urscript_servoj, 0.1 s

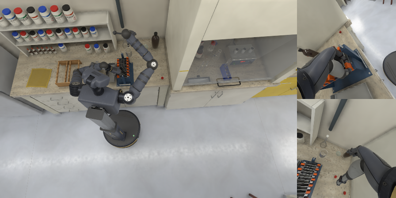R joints 107 28 -70 85 -109 98 -128, 599 -118 478, 0 0 -100, 100 0 0, 96, tips 15 -12 123, 21 106 124, 4 106 125, -13 107 122, -28 104 102. L joints 50 29 -60 124 60 -79 4, 382 -8 162, 1 3 -100, -26 97 3, 9, tips 15 -29 124, 16 -61 125, 7 -45 65, -10 -43 58, -22 -41 52. Torso joints 838. Base. Camera -382 -475 1690, 35 7 -93, 18 -98 -1
servoj([1.8588, 0.4942, -1.2131, 1.4858, -1.9013, 1.7169, -2.2313]) # right
rq_move(0) # right
set_thumb([0.015, -0.012, 0.123]) # right
set_index([0.021, 0.106, 0.124]) # right
set_middle([0.004, 0.106, 0.125]) # right
set_ring([-0.013, 0.107, 0.122]) # right
set_little([-0.028, 0.104, 0.102]) # right
servoj([0.8654, 0.5095, -1.0534, 2.1727, 1.0402, -1.3725, 0.0777]) # left
rq_move(231) # left
set_thumb([0.015, -0.029, 0.124]) # left
set_index([0.016, -0.061, 0.125]) # left
set_middle([0.007, -0.045, 0.065]) # left
set_ring([-0.010, -0.043, 0.058]) # left
set_little([-0.022, -0.041, 0.052]) # left
set_torso([0.838])
set_base([0.000, 0.000, 0.0000])

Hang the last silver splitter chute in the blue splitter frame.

servoj([1.8595, 0.4932, -1.2132, 1.4857, -1.9014, 1.7175, -2.2306]) # right
servoj([0.8762, 0.5086, -1.0444, 2.1784, 1.0533, -1.3836, 0.0837]) # left
rq_move(255) # left
set_thumb([0.017, -0.037, 0.122]) # left
set_index([0.016, -0.055, 0.123]) # left
set_ring([-0.010, -0.042, 0.057]) # left
set_little([-0.021, -0.041, 0.052]) # left
set_base([0.000, 0.000, -0.0001])
